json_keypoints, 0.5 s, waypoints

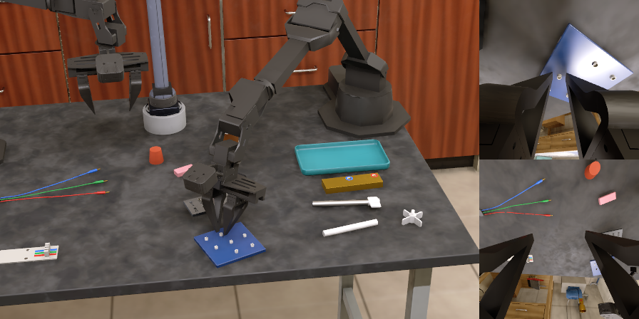R 269 -112 993, 1 -3 -100, -5 100 -3, 66. L 477 68 823, 18 -18 -97, 70 72 -1, 17. Camera 1692 -71 1690, -85 12 -51, 16 99 -3
{"right": {"points": [268.0, -108.9, 1112.6, 270.7, -155.1, 993.9, 266.5, -69.2, 991.5]}, "left": {"points": [455.7, 89.5, 938.9, 490.0, 80.8, 822.8, 464.4, 54.4, 823.0]}}

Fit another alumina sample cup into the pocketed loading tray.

{"right": {"points": [267.9, -109.0, 1112.6, 270.7, -155.1, 993.8, 266.5, -69.2, 991.5]}, "left": {"points": [456.1, 89.0, 937.1, 487.8, 77.3, 821.1, 468.0, 56.8, 821.3]}}
